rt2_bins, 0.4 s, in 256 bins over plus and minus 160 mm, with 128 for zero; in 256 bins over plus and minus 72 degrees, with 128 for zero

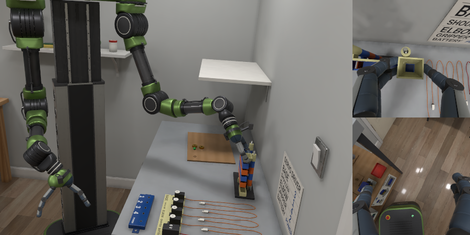R 488 -169 810, 50 0 -87, 0 -100 0, 126, tips 0 -88 137, 12 87 139, -12 87 139. L 620 552 974, 31 43 -85, 83 -56 3, 43, tips 0 30 145, 12 -32 146, -12 -28 146. Base. Camera 1577 -265 1556, -84 42 -33, 43 90 5

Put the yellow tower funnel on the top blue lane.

0 128 128 128 128 128 128 0 128 128 128 128 128 128 128 128 128 128 128 128 128 128 128 125 128 134 128 128 119 128 128 122 128 128 128 128
